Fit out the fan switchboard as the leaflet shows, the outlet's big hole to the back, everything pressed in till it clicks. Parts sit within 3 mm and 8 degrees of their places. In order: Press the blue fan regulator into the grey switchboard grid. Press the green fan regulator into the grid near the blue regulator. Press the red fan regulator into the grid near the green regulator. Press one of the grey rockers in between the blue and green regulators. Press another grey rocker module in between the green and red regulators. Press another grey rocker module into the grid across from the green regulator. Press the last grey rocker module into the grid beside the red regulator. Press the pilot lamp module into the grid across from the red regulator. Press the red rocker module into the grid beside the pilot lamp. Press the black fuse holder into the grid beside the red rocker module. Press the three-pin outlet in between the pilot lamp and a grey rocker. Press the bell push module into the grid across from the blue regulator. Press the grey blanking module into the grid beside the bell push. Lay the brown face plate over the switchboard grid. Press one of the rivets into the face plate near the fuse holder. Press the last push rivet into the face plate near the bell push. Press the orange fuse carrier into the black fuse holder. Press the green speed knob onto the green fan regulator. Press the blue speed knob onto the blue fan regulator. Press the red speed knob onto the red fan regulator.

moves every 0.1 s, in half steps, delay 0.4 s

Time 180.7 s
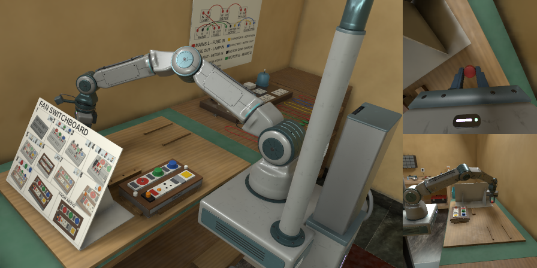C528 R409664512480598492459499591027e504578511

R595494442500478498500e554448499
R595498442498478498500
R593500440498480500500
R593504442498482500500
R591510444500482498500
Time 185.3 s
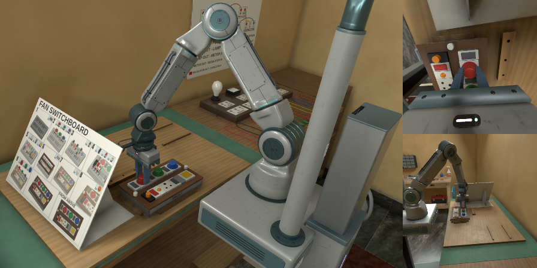C528 R473672474502600502425500566027e522544494

hold
hold
R500496500500500502500
R498490498498500504500
hold
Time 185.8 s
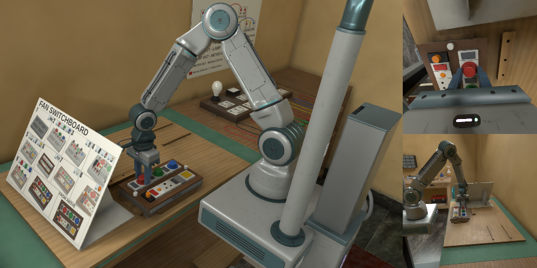C528 R473671474502600502425500566035e522544495

R500496500
hold
hold
hold
R500500500500500500465
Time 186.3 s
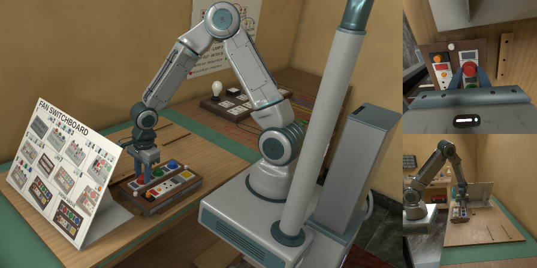C528 R473670474500600501425500566035e523543495

hold
hold
hold
R500502500
R500506500
R500512500
